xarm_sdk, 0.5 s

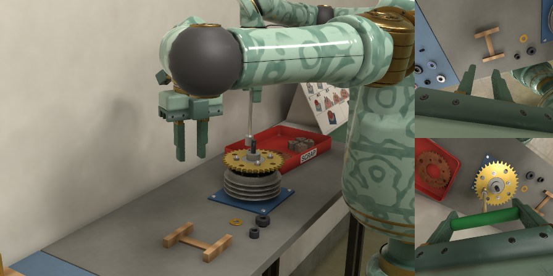R 416 -26 1098, 0 -1 -100, -66 75 -1, 104. L 359 305 1053, 0 0 -100, -50 -87 0, 32. Base. Camera -196 1081 1402, 53 -79 -32, -83 -56 0
right.set_servo_cartesian([415.5, -26.2, 1098.4, -179.4, -0.3, -138.4])
right.set_gripper_position(800)
left.set_servo_cartesian([358.7, 305.1, 1052.6, -179.9, 0.0, -30.1])
left.set_gripper_position(247)
base.move(0.0, 0.0, 0.0)

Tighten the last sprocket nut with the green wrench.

right.set_servo_cartesian([415.2, -26.8, 1093.8, -179.4, -0.3, -138.5])
right.set_gripper_position(722)
left.set_servo_cartesian([358.8, 305.3, 1052.5, -179.9, 0.0, -30.1])
